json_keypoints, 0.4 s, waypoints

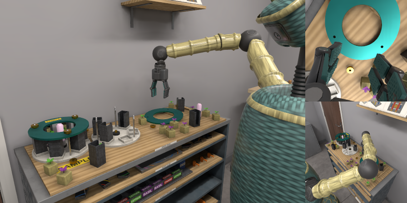R 716 -307 1057, 0 0 -100, -98 -18 0, 64. Base. Camera 46 690 1362, 56 -78 -28, -81 -59 0
{"arm": {"points": [715.7, -307.3, 1176.9, 756.8, -299.1, 1056.9, 674.6, -314.4, 1056.8]}, "base": [0.0, 0.0, 0.000]}

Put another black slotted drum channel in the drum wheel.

{"arm": {"points": [706.0, -405.4, 1182.3, 746.9, -414.8, 1062.3, 665.5, -395.4, 1062.3]}}
